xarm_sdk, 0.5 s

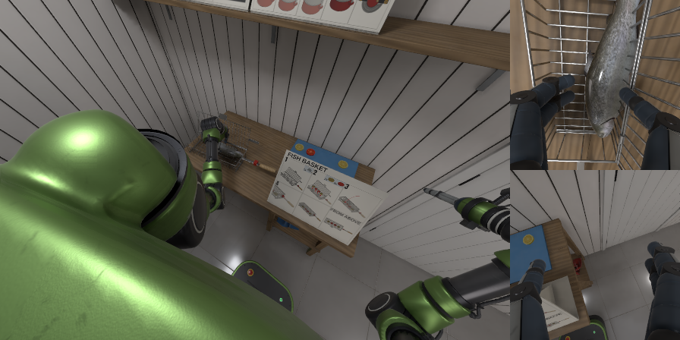R 626 -319 1242, 66 -11 -74, -17 -99 0, 126, tips 0 -75 146, 12 74 147, -12 74 147. L 531 627 983, -2 15 -99, 99 16 1, 57, tips 0 41 145, 12 -34 147, -12 -33 147. Base. Camera 92 45 1732, 46 35 -82, 60 -80 0
right.set_servo_cartesian([626.5, -319.0, 1242.2, 180.0, -42.0, -9.7])
right.set_gripper_position(850)
right.move_thumb(0.0, -74.9, 145.6)
right.move_index(11.5, 73.7, 146.7)
right.move_middle(-11.5, 73.7, 146.7)
left.set_servo_cartesian([530.5, 627.5, 982.7, 179.7, -8.6, 99.3])
left.set_gripper_position(384)
left.move_thumb(0.0, 40.6, 145.1)
left.move_index(11.5, -33.6, 146.6)
left.move_middle(-11.5, -33.5, 146.6)
base.move(0.0, 0.0, 0.0)

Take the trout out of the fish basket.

right.set_servo_cartesian([626.3, -319.4, 1242.0, 180.0, -42.0, -9.8])
right.move_thumb(0.0, -74.8, 145.6)
right.move_index(11.5, 73.6, 146.8)
right.move_middle(-11.5, 73.6, 146.8)
left.set_servo_cartesian([520.7, 611.3, 1003.1, 178.9, -15.4, 100.9])
left.set_gripper_position(466)
left.move_thumb(0.0, 43.8, 146.0)
left.move_index(11.5, -42.4, 146.6)
left.move_middle(-11.5, -42.7, 146.7)
